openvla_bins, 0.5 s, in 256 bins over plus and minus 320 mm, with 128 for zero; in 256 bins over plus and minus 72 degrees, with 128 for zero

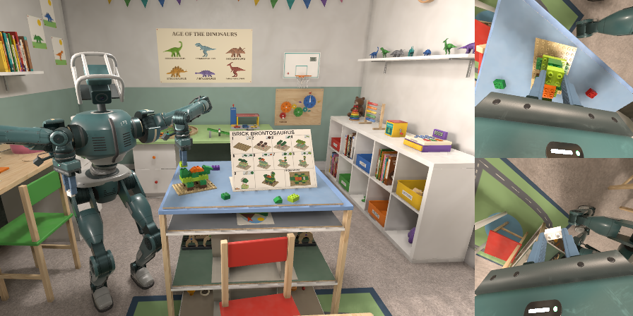R -636 122 1090, -1 96 30, -83 -17 53, 30. L -256 18 1352, -1 95 31, -43 -29 86, 30. Base. Camera 584, 0 -95 -31

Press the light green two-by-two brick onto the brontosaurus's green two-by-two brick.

128 128 128 128 128 128 1 128 131 129 127 127 128 0 128 128 128
